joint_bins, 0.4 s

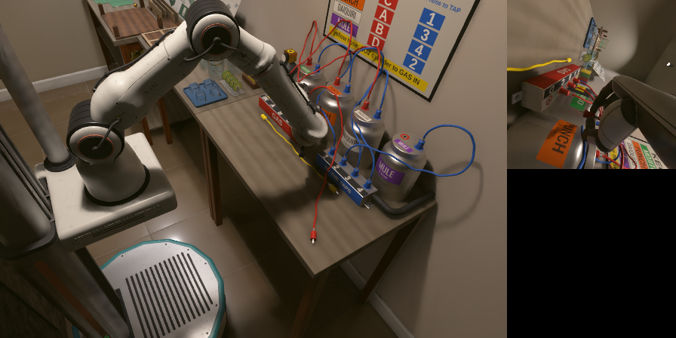R joints 14 47 98 -60 -84 -18, 770 77 163, 89 35 -31, -36 93 4, 3, tips 25 49 155, 26 82 157, 9 65 88, -14 62 78, -32 60 71. Torso joints 595. Base. Camera 69 -696 866, 36 59 -72, 87 -50 2

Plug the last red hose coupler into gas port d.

127 132 126 126 131 126 1 128 128 128 128 128 128 128 128 128 128 128 128 128 128 128 128 128 128 128
